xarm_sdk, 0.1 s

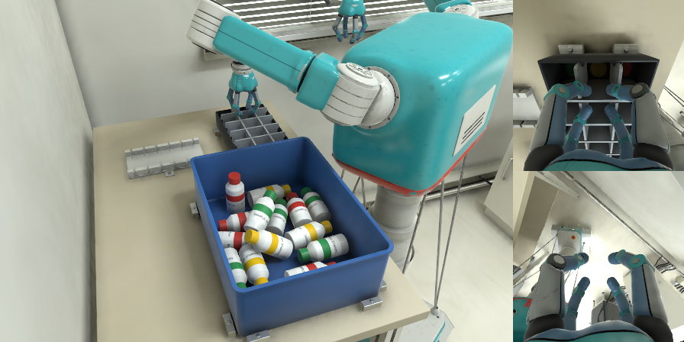R 380 -276 220, -2 -2 -100, -62 -79 2, 42, tips 0 -28 123, 27 0 123, 0 28 123, -28 0 123. L 481 121 77, -1 1 -100, 27 -96 -1, 33, tips 0 24 122, 23 0 121, 0 -23 121, -23 0 122. Base. Camera -313 923 693, 54 -58 -60, -74 -68 -1
right.set_servo_cartesian([380.3, -275.7, 219.7, 178.6, 0.3, -38.2])
right.set_gripper_position(285)
right.move_thumb(0.0, -27.9, 123.1)
right.move_index(27.4, 0.0, 122.9)
right.move_middle(0.0, 27.8, 122.8)
right.move_ring(-27.8, 0.0, 122.9)
left.set_servo_cartesian([481.5, 121.4, 76.5, -179.4, 0.4, 15.5])
left.set_gripper_position(225)
left.move_thumb(0.0, 24.1, 121.6)
left.move_index(22.5, 0.0, 120.7)
left.move_middle(0.0, -22.6, 120.8)
left.move_ring(-22.6, 0.0, 121.6)
base.move(0.0, 0.0, 0.0)

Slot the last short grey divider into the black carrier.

right.set_servo_cartesian([380.5, -275.7, 219.6, 178.6, 0.3, -38.2])
right.set_gripper_position(284)
right.move_thumb(0.0, -28.1, 123.1)
right.move_index(27.5, 0.0, 122.9)
right.move_middle(0.0, 27.6, 122.7)
right.move_ring(-28.2, 0.0, 122.8)
left.set_servo_cartesian([481.5, 122.0, 74.2, -179.3, 0.5, 15.5])
left.set_gripper_position(341)
left.move_thumb(0.0, 30.1, 123.6)
left.move_index(34.4, 0.0, 123.7)
left.move_middle(0.0, -34.4, 123.8)
left.move_ring(-32.0, 0.0, 123.6)
